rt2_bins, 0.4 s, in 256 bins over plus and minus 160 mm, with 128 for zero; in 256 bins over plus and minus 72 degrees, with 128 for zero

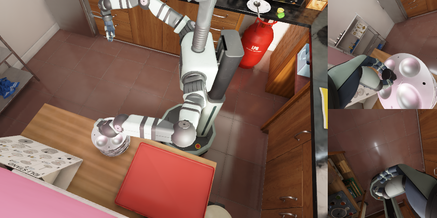R 585 -309 172, -3 83 -55, -8 -55 -83, 20, tips 12 24 104, 20 56 106, 5 56 105, -8 34 55. L 498 351 193, 0 -4 -100, -82 58 -2, 26, tips 13 -18 104, 20 -58 105, 5 -56 105, -8 -36 47. Base. Camera 224 724 1049, 0 -49 -87, -100 0 0

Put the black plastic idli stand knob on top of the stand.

0 128 128 128 128 128 128 192 128 128 128 128 128 128 128 128 128 128 128 128 128 127 125 128 128 104 219 128 128 128 128 128 128 128 128 128 128 128 128 128 128 128
